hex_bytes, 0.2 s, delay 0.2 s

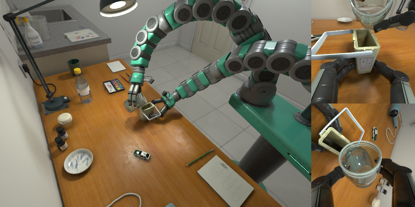R -78 547 599, -8 74 -67, -22 -67 -71, 60, tips 0 -42 145, 12 34 146, -12 36 147. L 0 635 623, -82 45 -36, -40 0 92, 33, tips 0 28 145, 12 -24 147, -12 -22 146. Camera 1415, 3 67 74, 100 -4 0

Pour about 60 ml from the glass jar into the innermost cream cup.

80D8037FB7E97E87C8A388008008008008008008008008007FE8067FC7FE800801DC0800800800800800800800800800
